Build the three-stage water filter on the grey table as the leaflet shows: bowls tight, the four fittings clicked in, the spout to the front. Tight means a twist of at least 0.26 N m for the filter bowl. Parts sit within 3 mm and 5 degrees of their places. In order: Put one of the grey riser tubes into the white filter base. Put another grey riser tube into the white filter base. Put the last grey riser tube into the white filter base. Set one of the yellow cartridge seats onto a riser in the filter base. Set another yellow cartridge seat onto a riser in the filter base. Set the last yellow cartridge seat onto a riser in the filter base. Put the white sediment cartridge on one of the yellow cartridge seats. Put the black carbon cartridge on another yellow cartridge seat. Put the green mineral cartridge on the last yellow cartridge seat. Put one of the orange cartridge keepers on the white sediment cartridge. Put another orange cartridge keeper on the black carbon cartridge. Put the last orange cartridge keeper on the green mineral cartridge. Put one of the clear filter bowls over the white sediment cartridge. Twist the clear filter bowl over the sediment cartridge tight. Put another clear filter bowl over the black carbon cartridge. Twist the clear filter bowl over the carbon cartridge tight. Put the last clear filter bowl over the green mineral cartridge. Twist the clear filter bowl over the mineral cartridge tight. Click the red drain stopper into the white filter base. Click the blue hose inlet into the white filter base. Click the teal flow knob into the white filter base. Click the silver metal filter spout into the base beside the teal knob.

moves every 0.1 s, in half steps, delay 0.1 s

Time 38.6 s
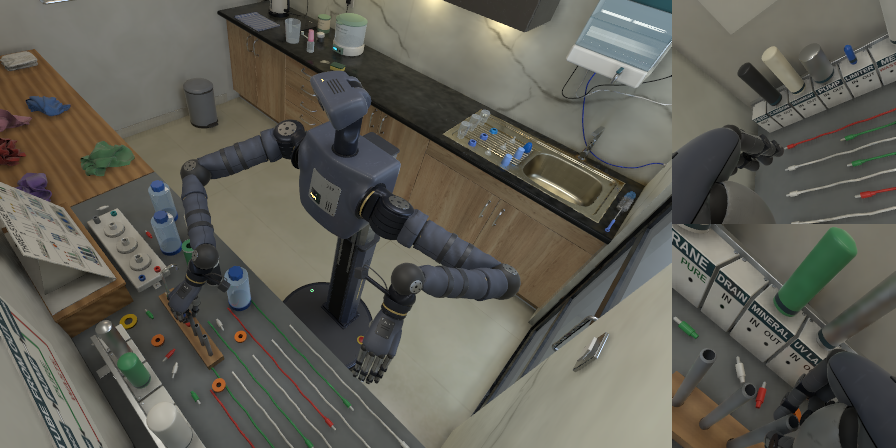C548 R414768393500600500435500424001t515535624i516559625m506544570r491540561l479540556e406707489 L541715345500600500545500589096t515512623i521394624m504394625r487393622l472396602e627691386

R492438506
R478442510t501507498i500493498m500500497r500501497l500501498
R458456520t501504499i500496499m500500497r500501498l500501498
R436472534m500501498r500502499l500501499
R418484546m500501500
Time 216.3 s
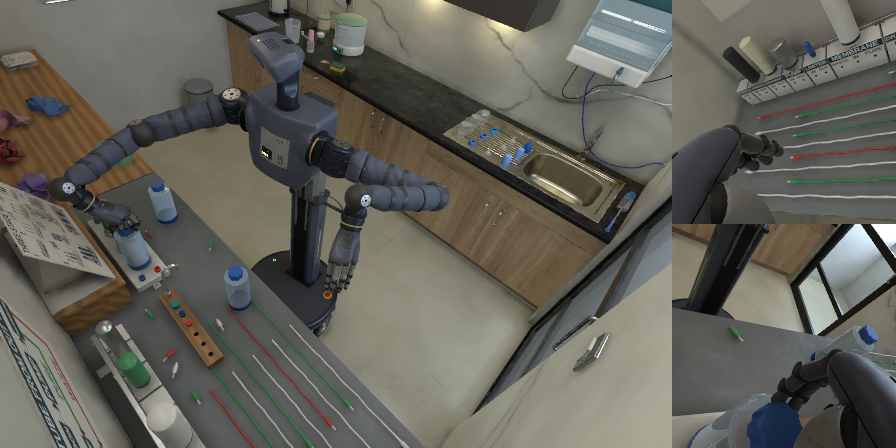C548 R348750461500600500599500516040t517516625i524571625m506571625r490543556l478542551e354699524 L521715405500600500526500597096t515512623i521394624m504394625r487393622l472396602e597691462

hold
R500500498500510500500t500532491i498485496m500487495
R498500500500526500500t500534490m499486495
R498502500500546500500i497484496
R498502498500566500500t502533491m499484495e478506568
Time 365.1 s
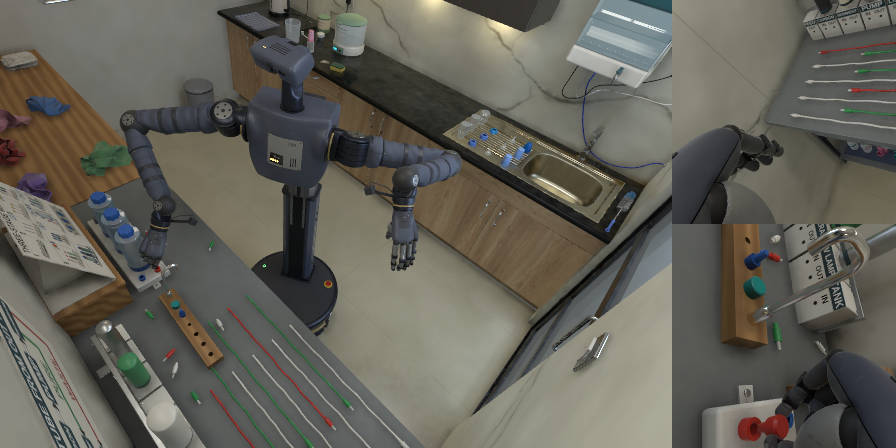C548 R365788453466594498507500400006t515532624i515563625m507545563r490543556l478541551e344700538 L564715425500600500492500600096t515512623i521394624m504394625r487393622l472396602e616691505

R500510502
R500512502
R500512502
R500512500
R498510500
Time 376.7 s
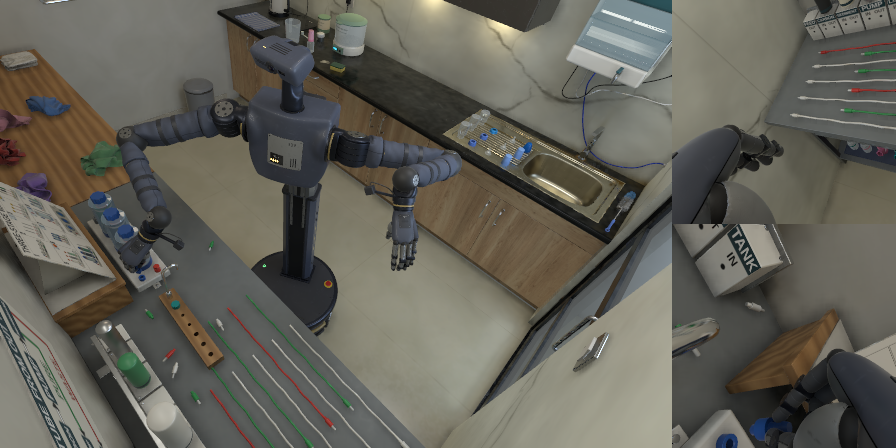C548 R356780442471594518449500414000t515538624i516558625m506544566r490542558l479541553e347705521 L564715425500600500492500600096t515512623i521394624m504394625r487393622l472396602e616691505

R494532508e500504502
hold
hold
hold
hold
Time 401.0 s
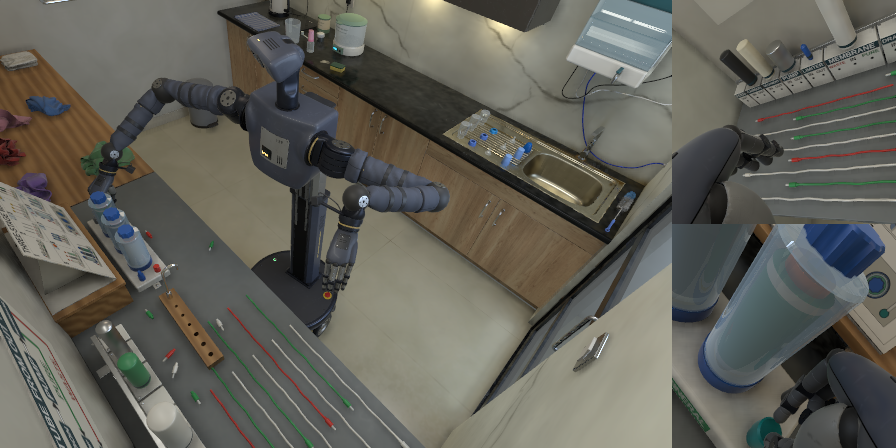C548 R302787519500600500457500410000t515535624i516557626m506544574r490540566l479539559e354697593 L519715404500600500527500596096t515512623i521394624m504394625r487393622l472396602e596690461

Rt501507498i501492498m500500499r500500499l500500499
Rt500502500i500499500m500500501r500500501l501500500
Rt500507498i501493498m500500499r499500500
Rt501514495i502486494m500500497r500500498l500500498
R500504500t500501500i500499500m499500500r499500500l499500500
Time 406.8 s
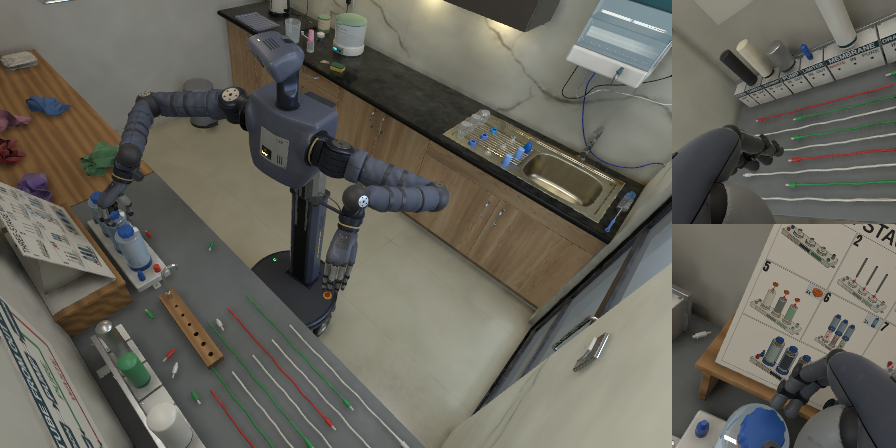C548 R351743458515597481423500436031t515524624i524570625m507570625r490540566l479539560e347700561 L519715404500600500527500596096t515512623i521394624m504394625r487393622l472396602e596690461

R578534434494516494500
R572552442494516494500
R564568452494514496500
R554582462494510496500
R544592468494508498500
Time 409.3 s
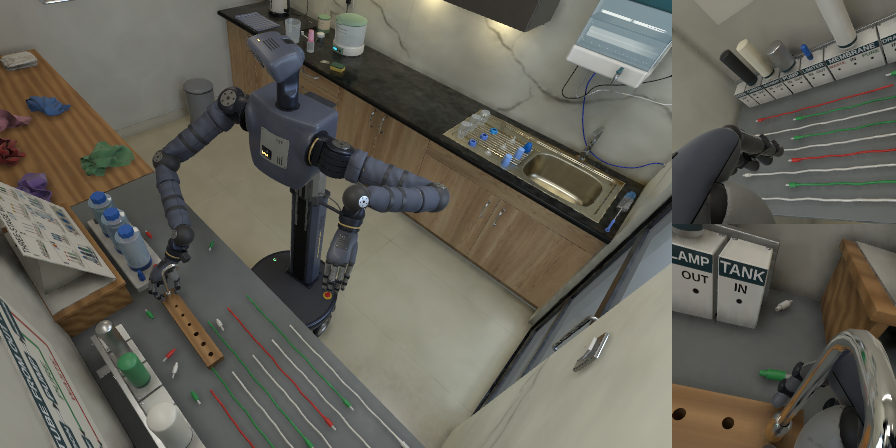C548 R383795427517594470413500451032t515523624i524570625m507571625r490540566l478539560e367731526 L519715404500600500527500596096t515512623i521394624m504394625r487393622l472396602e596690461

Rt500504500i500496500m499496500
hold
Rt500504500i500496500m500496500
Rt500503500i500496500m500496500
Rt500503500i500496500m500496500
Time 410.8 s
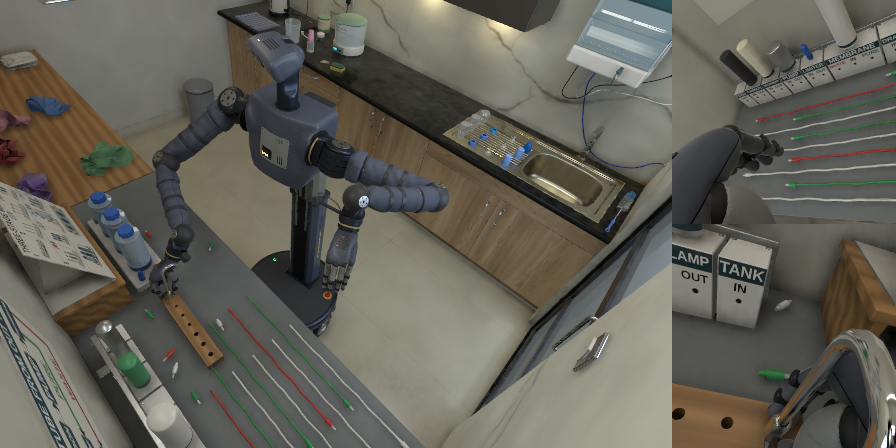C548 R383795427517594470413500451010t515534623i524559625m506560625r490540563l479539557e367731527 L519715404500600500527500596096t515512623i521394624m504394625r487393622l472396602e596690461

R500464500t502515495r500500497
R500444500r500500497l500500498
R498432500r500500497l500500498
R484422504e474460504
R466414510502502500500r500501497l500501498e468452510
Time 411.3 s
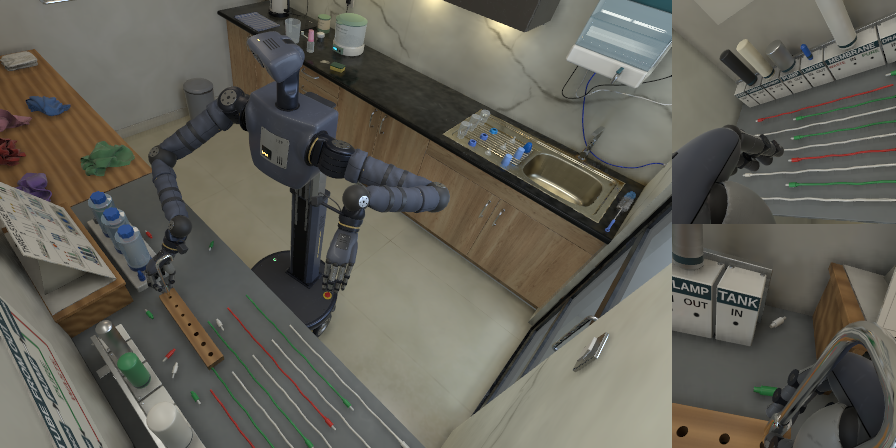C548 R382780427517594470413500451010t515534623i525558625m507559625r490540559l479539554e363724527 L519715404500600500527500596096t515512623i521394624m504394625r487393622l472396602e596690461

R448416514502504500500e466452520
R434422520502506500500
R428426526502506500500r500501499l500501499
R426428528502506500500
R422436532500506498500
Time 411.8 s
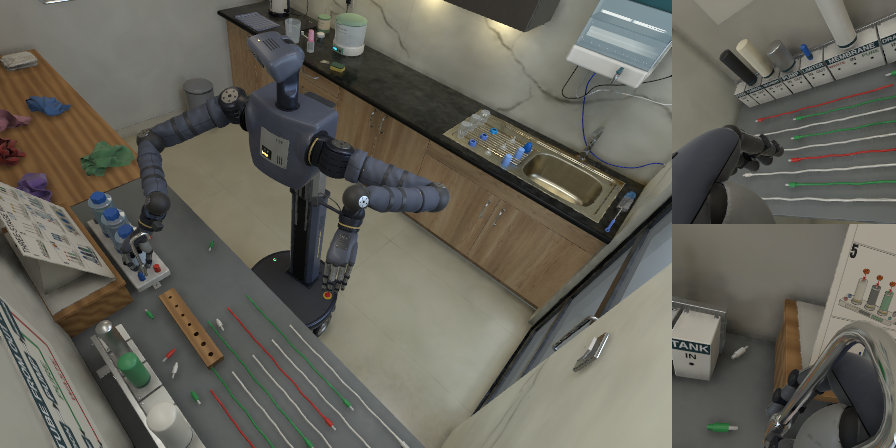C548 R362756434515594470410501456010t515534623i525558625m507559625r490541557l478541552e354712535 L519715404500600500527500596096t515512623i521394624m504394625r487393622l472396602e596690461

R416448538500508498500r499501499l500501499e476462548
R412464546502508500500e478464554
R410476552502508500500
R412482556502508500500
R414484560502508500500
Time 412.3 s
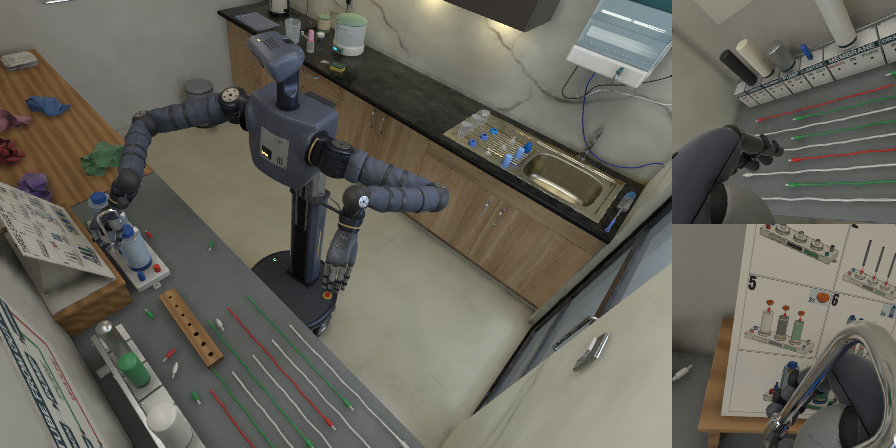C548 R337748447513595471407502463010t515534623i525558625m507559625r490542556l478542551e349705550 L519715404500600500527500596096t515512623i521394624m504394625r487393622l472396602e596690461

R416484564502508500500
R418484566502508500500t503515496r500501499
R424484570502510498500e498478560
R426484574500510498500e500476562
R428484578500508500500e502478558
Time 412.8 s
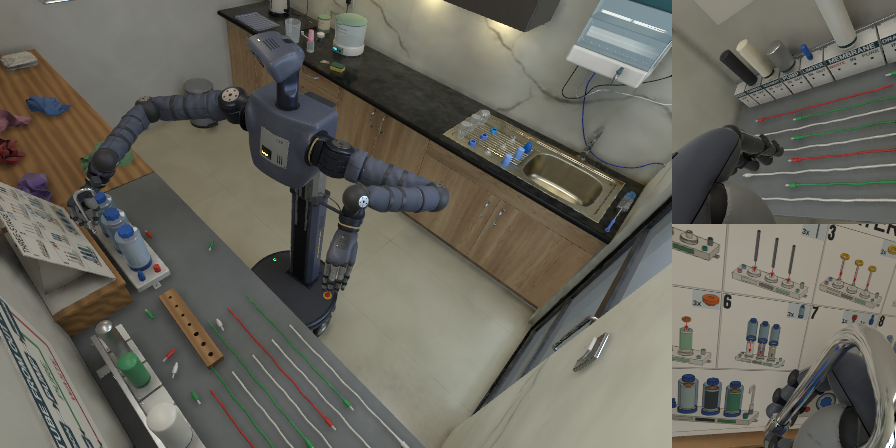C548 R317744464512595471405503470010t516534624i525558625m507559625r490543556l478542551e347699566 L519715404500600500527500596096t515512623i521394624m504394625r487393622l472396602e596690461

R434484582502508500500e506480560
R438484584502508500500e508478558
R440486586502508500500
R444490586502508500500
R450500586502508498500
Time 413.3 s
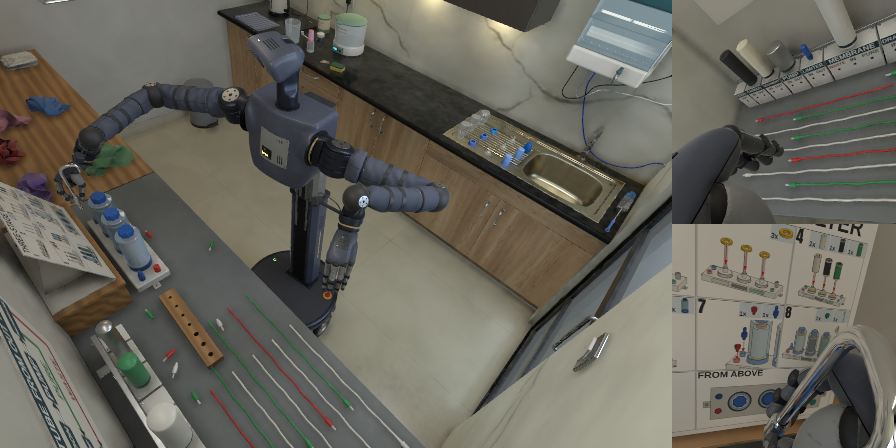C548 R300741488510595471403503478010t516534624i525558625m507559625r490543556l478542551e350694582 L519715404500600500527500596096t515512623i521394624m504394625r487393622l472396602e596690461

R460522574500506498500
R470548558500506500500
R478572544
R484590534502504500500
R488600530
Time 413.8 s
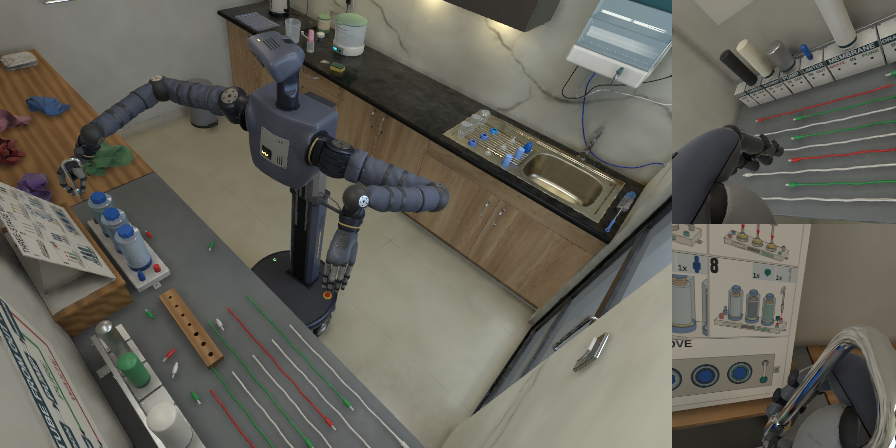C548 R292756503509595472402504482010t516534624i525558625m507559625r490543556l478542551e353695590 L519715404500600500527500596096t515512623i521394624m504394625r487393622l472396602e596690461

R490600526500502500500
R492586520
R496566510
R500538506
R502514502
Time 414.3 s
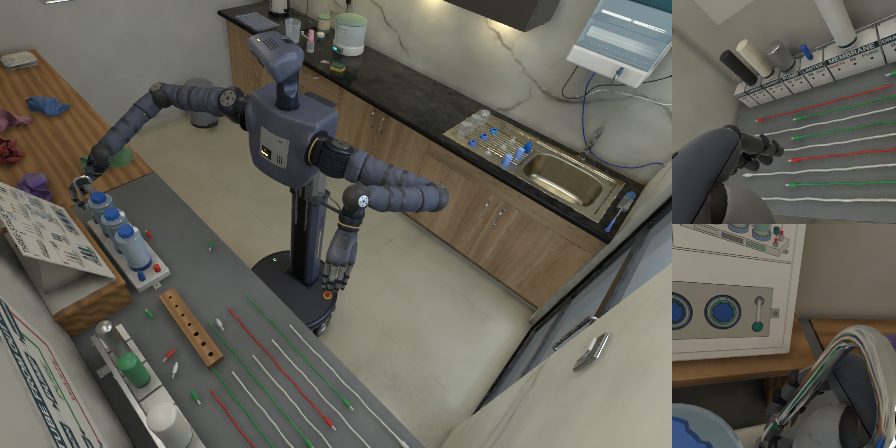C548 R290777508509595472402505483010t516534624i525558625m507559625r490543556l478542551e353700587 L519715404500600500527500596096t515512623i521394624m504394625r487393622l472396602e596690461

hold
hold
hold
R500502500
R500506498
R502510498
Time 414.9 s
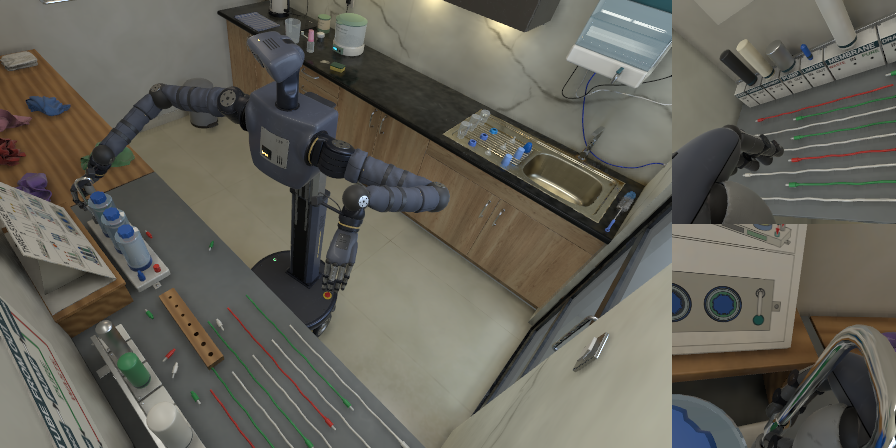C548 R290777507509595472402504483010t516534624i525558625m507559625r490543556l478542551e353701587 L519715404500600500527500596096t515512623i521394624m504394625r487393622l472396602e596690461

R502510500
R502510500t503515494
R502510500
R500512500
R500512500
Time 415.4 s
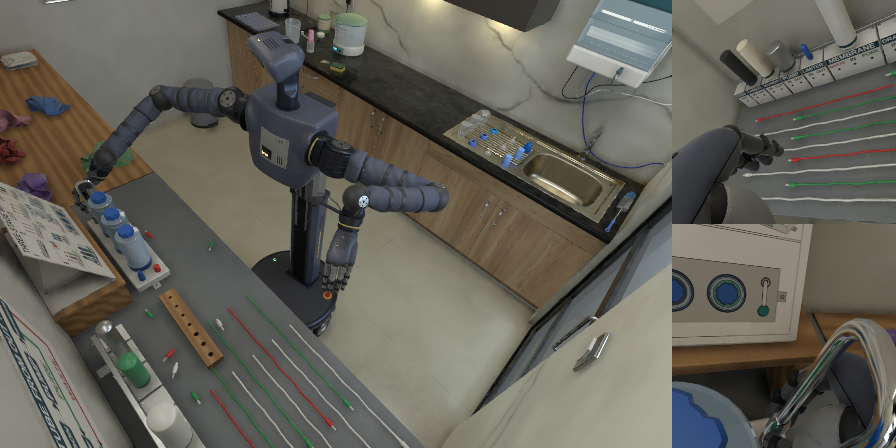C548 R290780507509595472402504483010t516534624i525558625m507559625r490543556l478542551e352702586 L519715404500600500527500596096t515512623i521394624m504394625r487393622l472396602e596690461

R500512500
R502516502
R500500500
hold
hold
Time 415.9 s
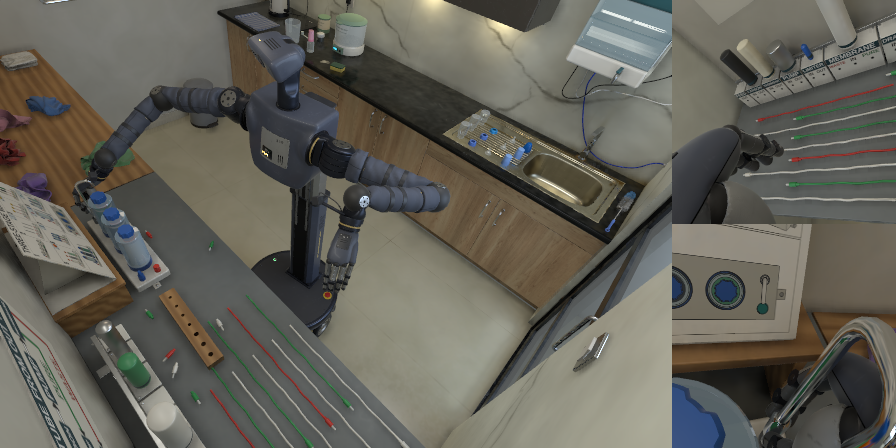C548 R290781507509595472402504483010t517534623i525559625m507558625r490543556l478542551e352702586 L519715404500600500527500596096t515512623i521394624m504394625r487393622l472396602e596691461

hold
hold
R502500500
R502496500
R504490502
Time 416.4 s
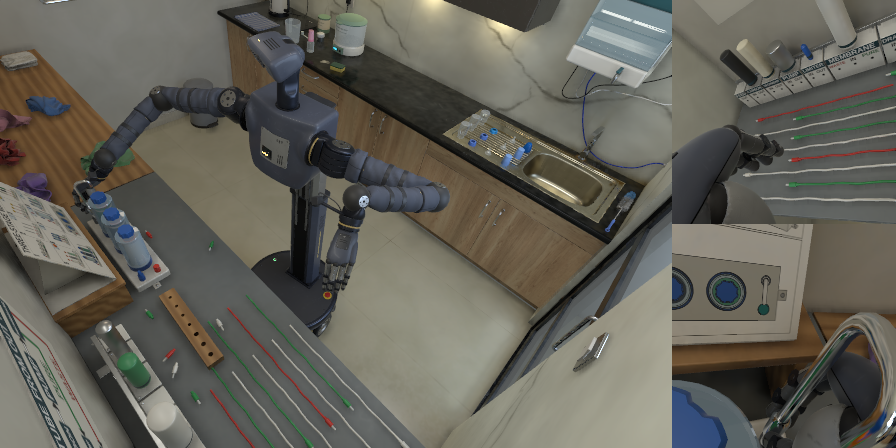C548 R291780507509595472402504483010t517534623i525559625m507558625r490543556l478542551e352702586 L519715404500600500527500596096t515512623i521394624m504394625r487393622l472396602e596690461

R506486502
hold
hold
R498498500t501515496i497491497
hold
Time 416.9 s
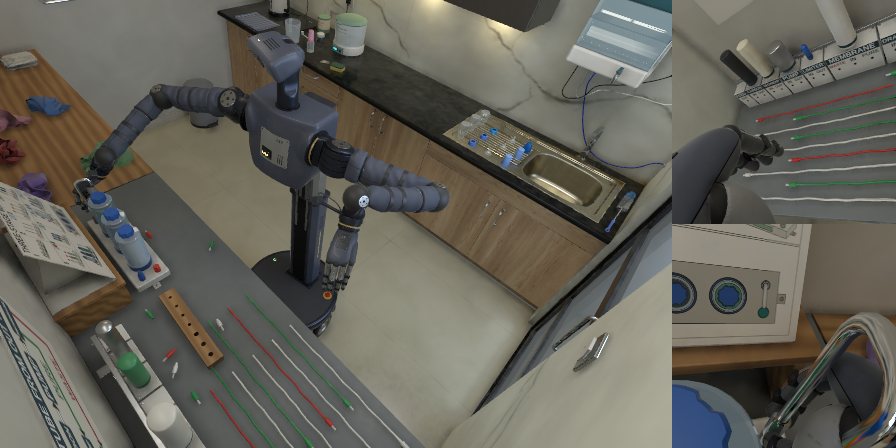C548 R291778507509595472402504483010t517534623i524559625m507558625r490543556l478542551e353701587 L519715404500600500527500596096t515512623i521394624m504394625r487393622l472396602e596690461

R500500500
R502502500
R502506500
R500510500
R500510500
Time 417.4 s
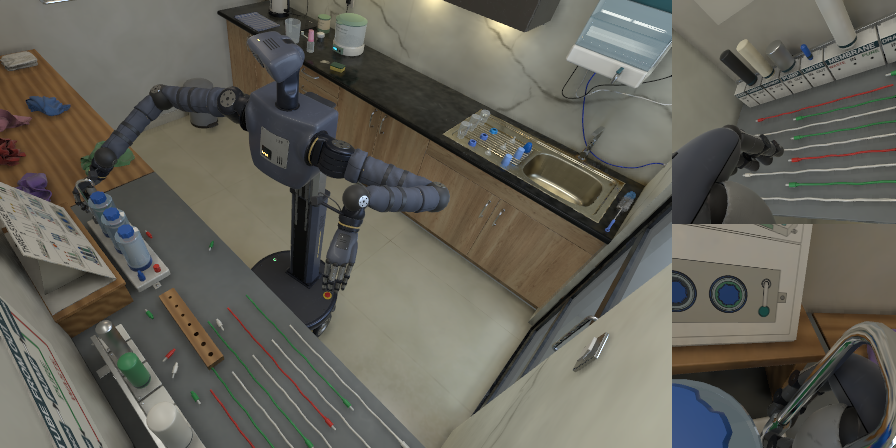C548 R291780507509595472402504483010t517534624i524559625m507559625r490543556l478542551e353702587 L519715404500600500527500596096t515512623i521394624m504394625r487393622l472396602e596690461

R500510500
R500500500
hold
hold
Rt500515495
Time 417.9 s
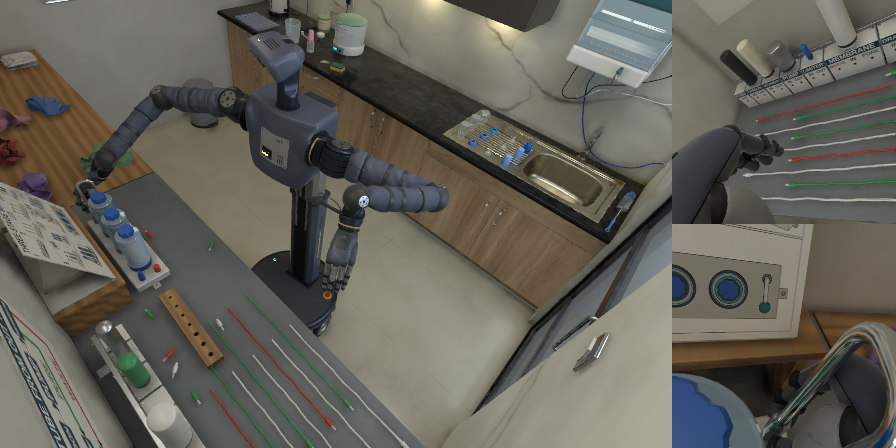C548 R291780507509595472402504483010t517534624i524559625m507558625r490543556l478542551e353702587 L519715404500600500527500596096t515512623i521394624m504394625r487393622l472396602e596690461

hold
hold
R500498500
R498494500
R496488500
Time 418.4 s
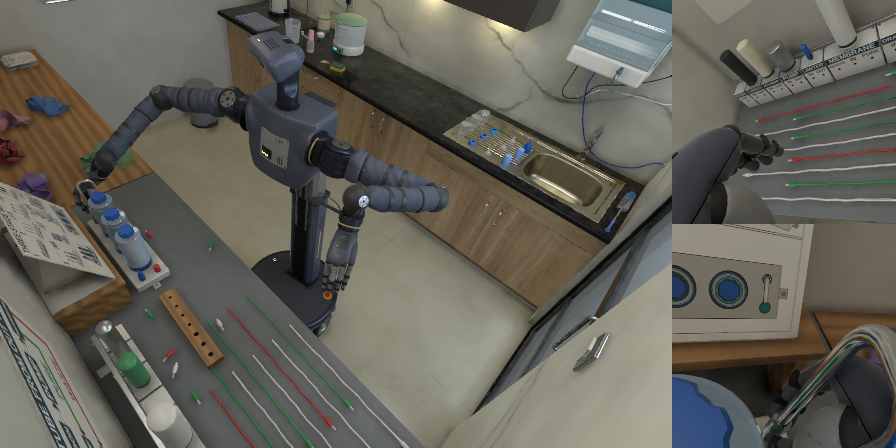C548 R291780507509595472402504483010t516534624i524559625m507559625r490543556l478542551e353702587 L519715404500600500527500596096t515512623i521394624m504394625r487393622l472396602e596690461

R494490500
R490494498
hold
R496498500
hold
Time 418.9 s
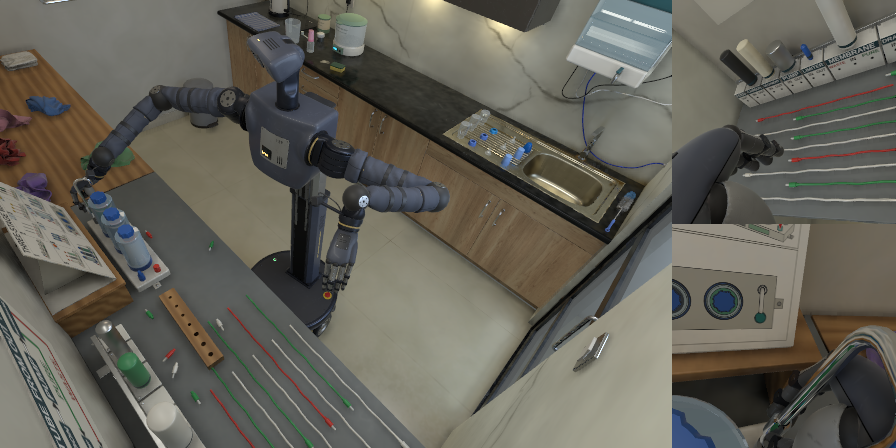C548 R289778507509595472402504483010t516534624i524559625m507559625r490543556l478542551e352702586 L519715404500600500527500596096t515512623i521394624m504394625r487393622l472396602e596690461

hold
R502500500
R500504500
R500510500
R500512500
R500512500
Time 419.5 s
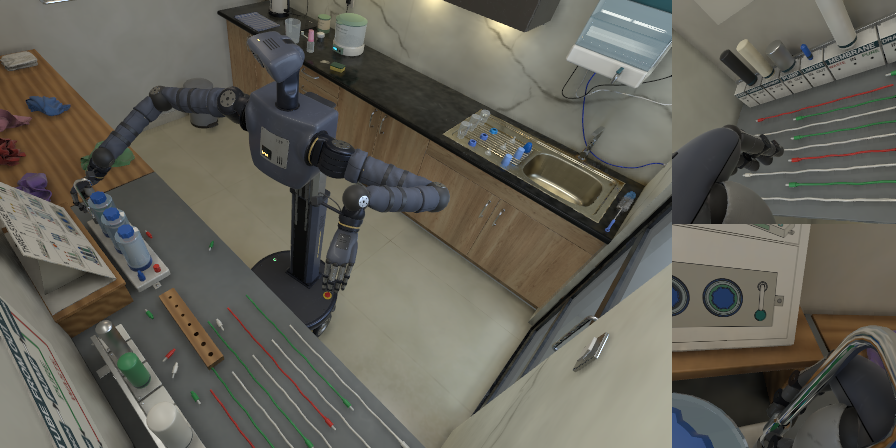C548 R289780507509595472402504483010t516534624i524559625m507559625r490543556l478542551e352702586 L519715404500600500527500596096t515512623i521394624m504394625r487393622l472396602e596690461

R500510500
R502498500
Rt500515495i499492497
R498500500
hold
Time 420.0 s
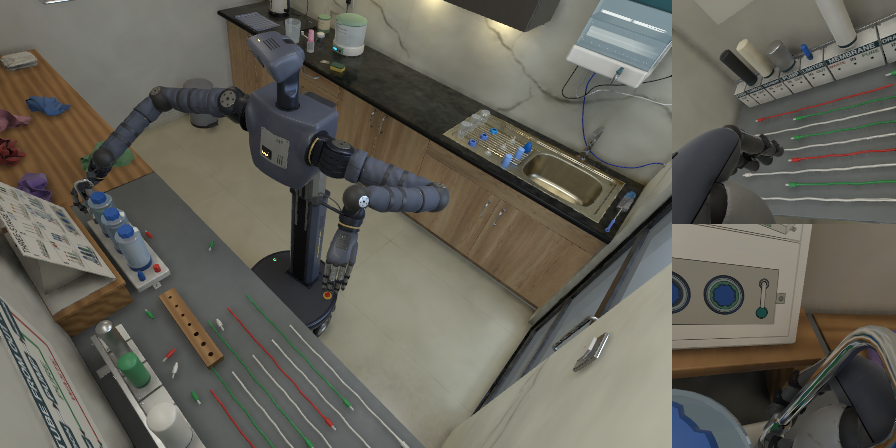C548 R289780507509595472402504483010t515534624i524558625m507559625r490543556l478542551e352702586 L519715404500600500527500596096t515512623i521394624m504394625r487393622l472396602e596690461

hold
hold
R500494500
R500490500
R502490504
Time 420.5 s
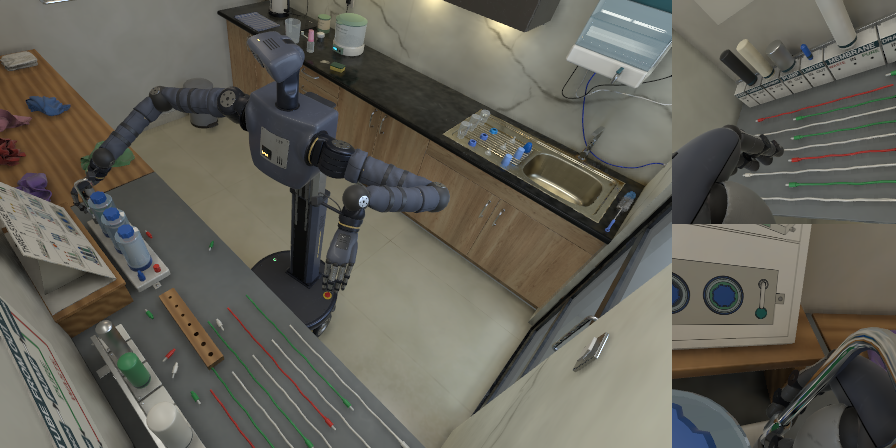C548 R289779507509595472402504483010t515534624i524558625m507559625r490543556l478542551e352702586 L519715404500600500527500596096t515512623i521394624m504394625r487393622l472396602e596690461

R506492506
hold
hold
hold
R500502500
R500504500
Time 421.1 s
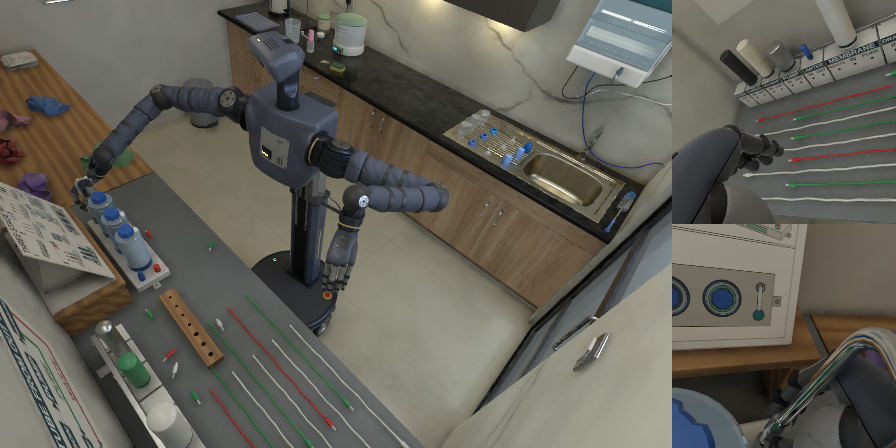C548 R290778508509595472402504483010t515534624i524558625m507559625r490543556l478542551e353701587 L519715404500600500527500596096t515512623i521394624m504394625r487393622l472396602e596690461

R502508502
R502510502t502515495m499491496
R500510500
R498510498
R500508500
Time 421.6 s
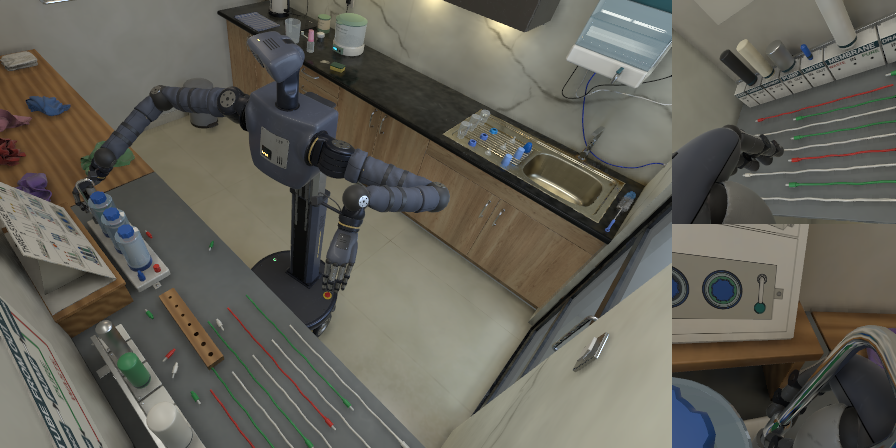C548 R290781508509595472402504483010t515534624i524558625m506559625r490543556l478542551e353702586 L519715404500600500527500596096t515512623i521394624m504394625r487393622l472396602e596690461

R502504500
hold
hold
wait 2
R502504498
R502508498
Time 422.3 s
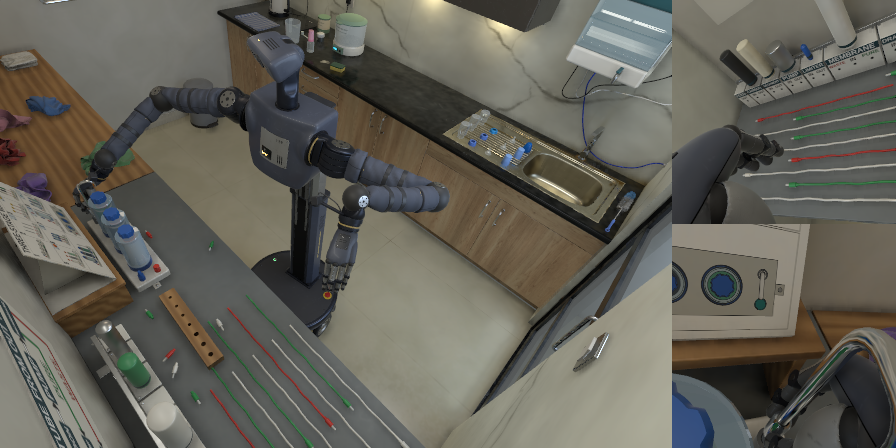C548 R290782508509595472402504483010t515534624i524558625m506559625r490543556l478542551e353703586 L519715404500600500527500596096t515512623i521394624m504394625r487393622l472396602e596690461

R502510500
R502510500
R502512500
R502512500
R502510500
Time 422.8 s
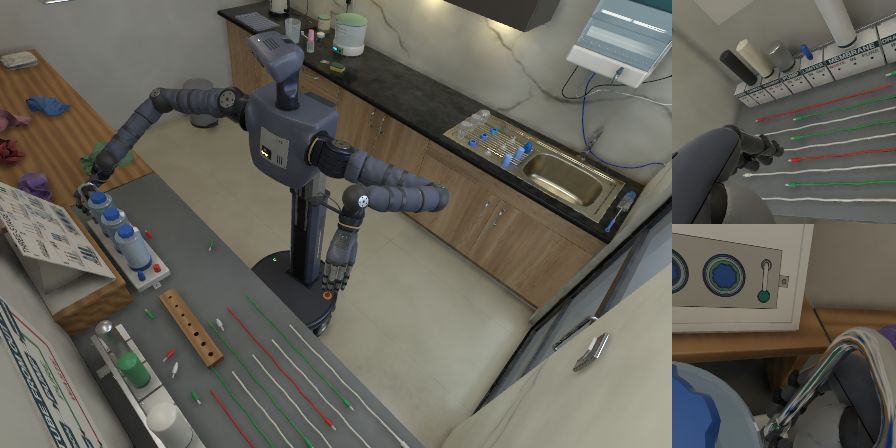C548 R290785508509596472402504483010t515534624i524558625m506559625r490543556l478542551e353704585 L519715404500600500527500596096t515512623i521394624m504394625r487393622l472396602e596690461

R502506498
hold
R502500500
hold
Rt503513496i498494498m499492497
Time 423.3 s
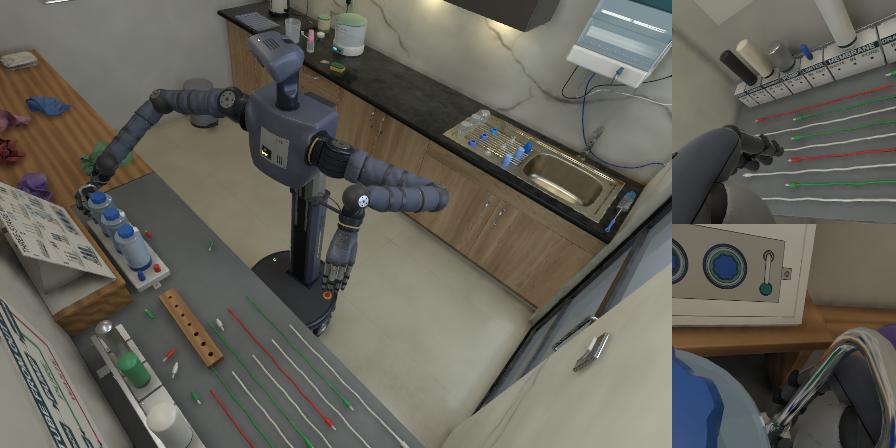C548 R290786508509596472402504483010t515534624i524558625m506559625r490543556l478542551e353705585 L519715404500600500527500596096t515512623i521394624m504394625r487393622l472396602e596690461

Rt501505498i499497499m500497498
Rt500499500i500501500m500501500
Rt500498500i500502500m501502500
Rt500497500i500503500m500503500
Rt500496500i500504500m500504500
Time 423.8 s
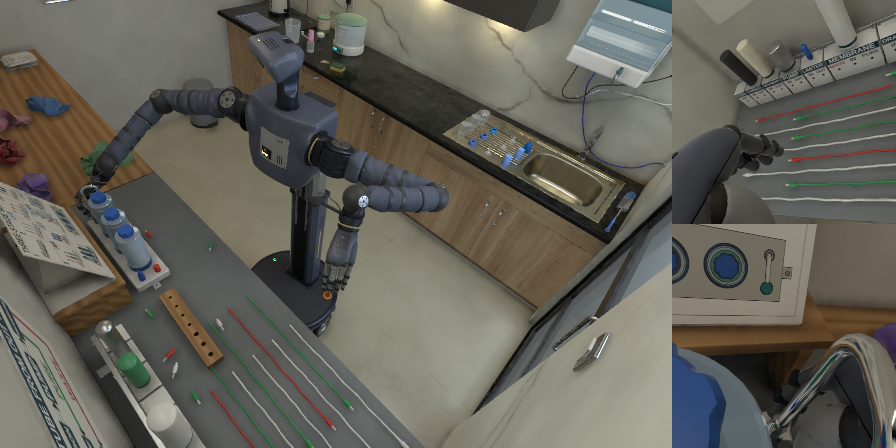C548 R290786508509595472402504483014t515531624i524560625m506561625r490543556l478542551e353705585 L519715404500600500527500596096t515512623i521394624m504394625r487393622l472396602e596690461

Rt500494500i500507500m500508500r500499504l501498502
Rm500506500r500499503l500499503
Rr500498507l501498506
Rr500499504l500500504
Rl500500502
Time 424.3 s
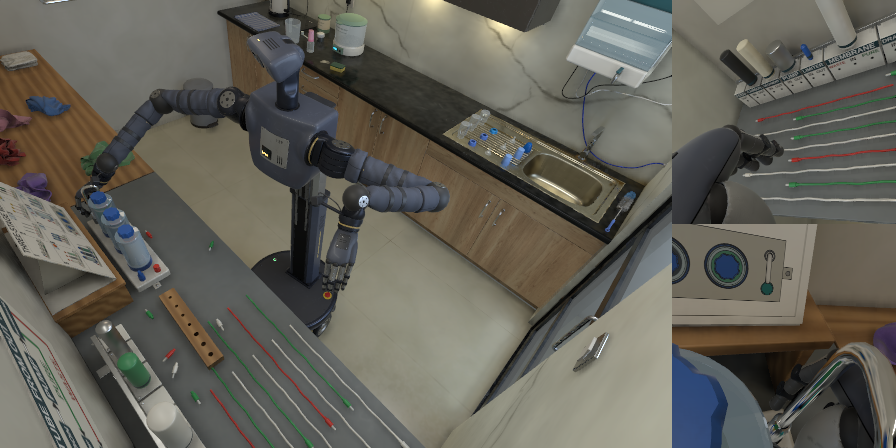C548 R290786508509595472402504483027t515525624i524568625m506568625r490541562l478540556e353705585 L519715404500600500527500596096t515512623i521394624m504394625r487393622l472396602e596690461

R498488512r500500502l500500502
R494470526r500500502
R490448542r500500502
R488430554r500500502l500500501
R490416550500502500500
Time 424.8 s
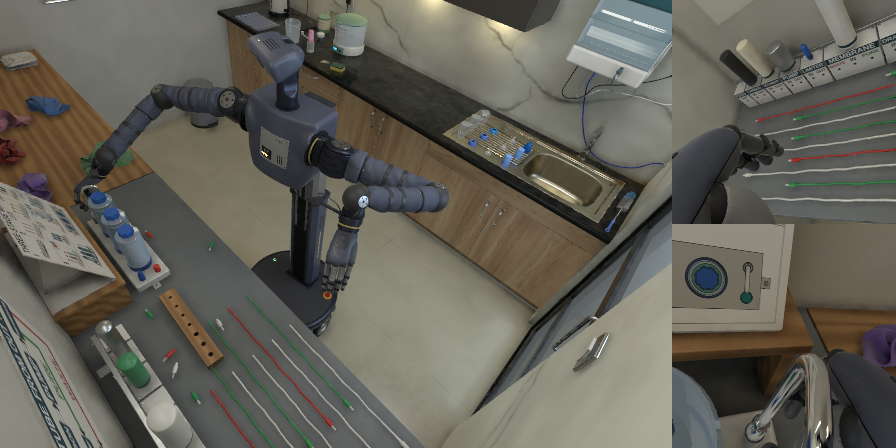C548 R289778515509596472401504483028t515525624i524568625m506568625r490541564l478540558e354697593 L519715404500600500527500596096t515512623i521394624m504394625r487393622l472396602e596690461

R494410536500504500500
R500420514504512500500
R506434498506522500500l501499501
R508446488508530500500
R508452488508534500500
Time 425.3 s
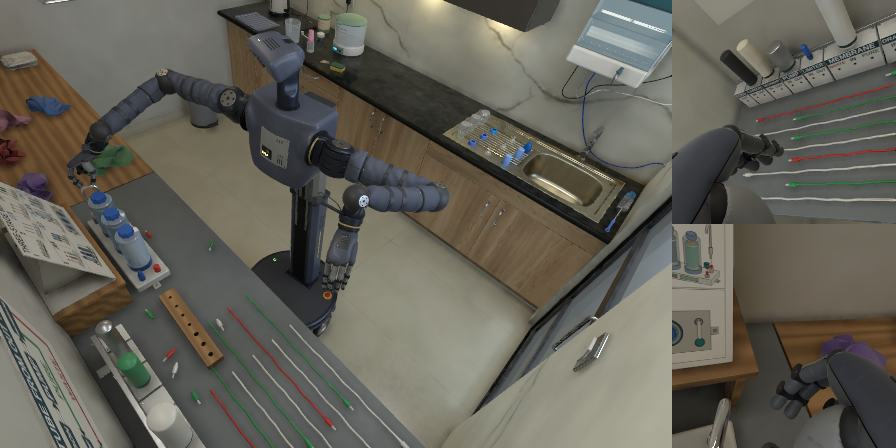C548 R288756520505596474400504496028t515525624i524568625m506568625r490541566l478539559e356691598 L519715404500600500527500596096t515512623i521394624m504394625r487393622l472396602e596690461

R508456486508536500500
R508460486508536500500
R510470486510534500500
R510478486510534498500
R508488486508534498500
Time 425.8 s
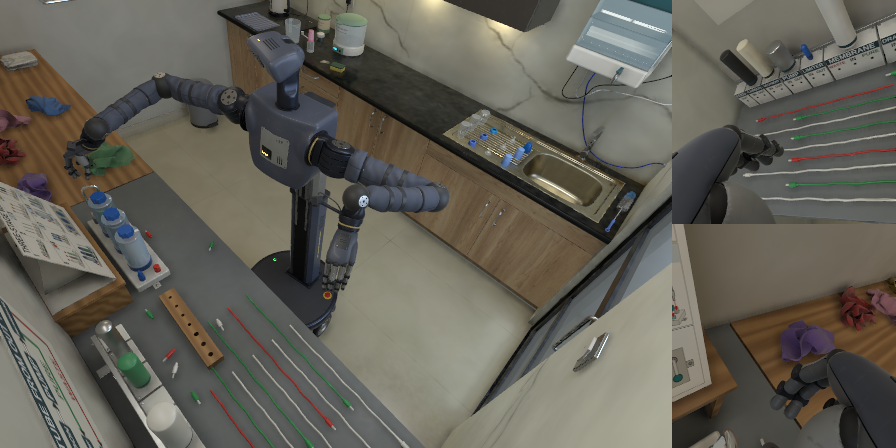C548 R291745517496598482406503533028t515525624i524568625m506568625r490541566l479539560e353694590 L519715404500600500527500596096t515512623i521394624m504394625r487393622l472396602e596690461

R508494486508536498500e484512454
R508498488508536496500
R508498486508534496500
R508498486508534496500
R508498488508534496500
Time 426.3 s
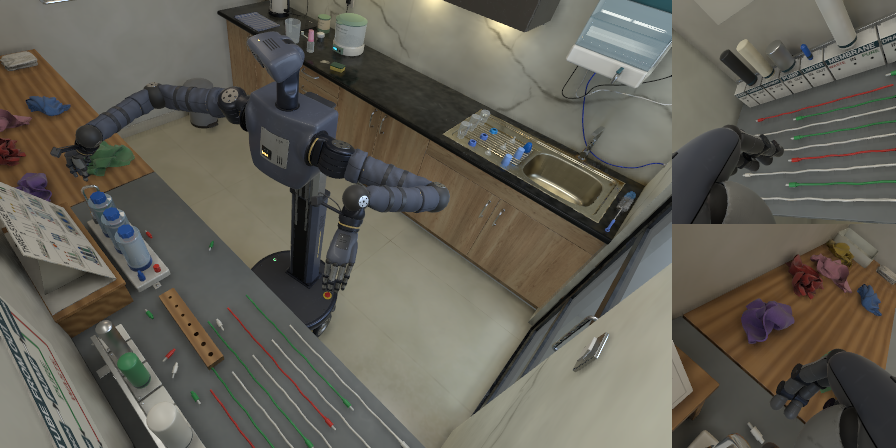C548 R293744514495599489420502560028t515525624i524568625m506568625r490541566l479539560e349698576 L519715404500600500527500596096t515512623i521394624m504394625r487393622l472396602e596691461

R508498488508534494500
R508500488508536494500
R508498488506534494500
R506498488506532494500
R506498490506528494500e498496454
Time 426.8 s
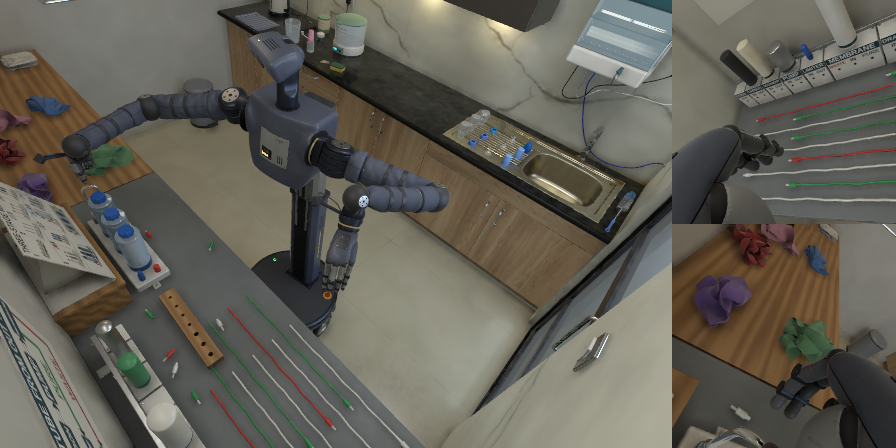C548 R295744511498600498447501585028t515525624i524568625m506568625r490541566l479539560e347700561 L519715404500600500527500596096t515512623i521394624m504394625r487393622l472396602e596691461

R506498492504522496500e498484470
R502500498502512498500e498484486
R500500500
hold
R500500500500500500500
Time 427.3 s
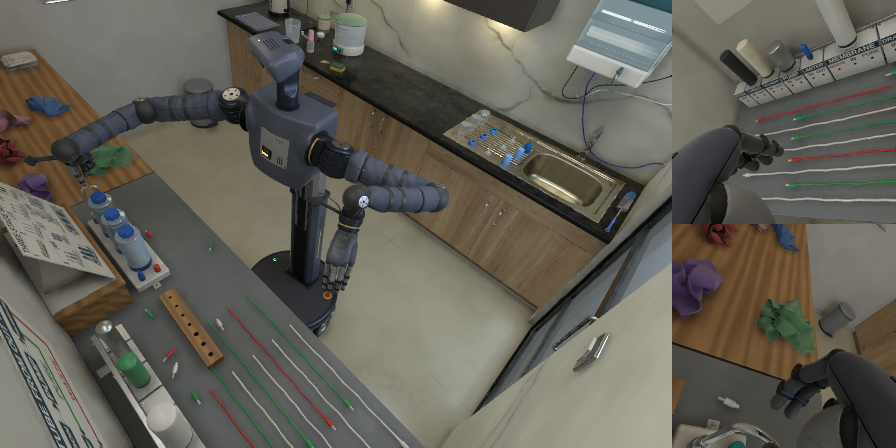C548 R296743510500600500456500590028t515525624i524568625m506568625r490541566l479539560e347698557 L519715404500600500527500596096t515512623i521394624m504394625r487393622l472396602e596690461

R500502500
R504514500
R506530500500502500500
R504538502
R502538502500502500500
